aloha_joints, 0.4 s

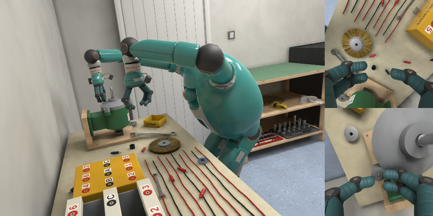R joints 131 41 -85 57 113 -95 -31, 611 -65 988, -6 9 -99, 24 97 7, 13, tips 0 -16 129, 12 14 131, -12 14 131. L joints 130 84 -79 102 -69 100 79, 488 276 1019, 1 0 -100, 86 51 1, 38, tips 0 28 129, 12 -27 130, -12 -27 130. Torso joints 376. Base. Camera 631 1170 1282, -25 -92 -29, -95 29 -12
[2.261, 1.472, -1.384, 1.786, -1.200, 1.738, 1.374, 0.30, 0.000, 0.028, 0.129, 0.012, -0.027, 0.130, -0.012, -0.027, 0.130, 2.292, 0.721, -1.482, 0.995, 1.978, -1.661, -0.549, 0.10, 0.000, -0.016, 0.129, 0.012, 0.014, 0.131, -0.012, 0.014, 0.131, 0.376, 0.000, 0.000, 0.000]

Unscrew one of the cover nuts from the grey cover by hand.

[2.257, 1.471, -1.386, 1.786, -1.201, 1.734, 1.373, 0.30, 0.000, 0.028, 0.129, 0.012, -0.027, 0.130, -0.012, -0.027, 0.130, 2.330, 0.742, -1.576, 1.032, 2.047, -1.614, 0.334, 0.10, 0.000, -0.015, 0.129, 0.012, 0.014, 0.131, -0.012, 0.014, 0.131, 0.377, 0.000, 0.000, 0.000]
